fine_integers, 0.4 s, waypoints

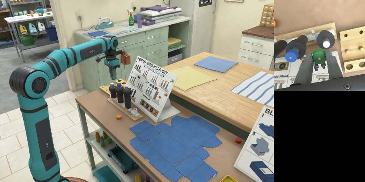R 673 -1 198, 0 0 -100, 38 92 -1, 26. Base. Camera -327 -784 793, 74 45 -49, 50 -87 -4
67325,-108,19783,-6126,-30784,80,2561,0,0,0

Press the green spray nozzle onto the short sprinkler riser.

67975,1810,17172,-6138,-30818,-12,1359,-4,-32,0
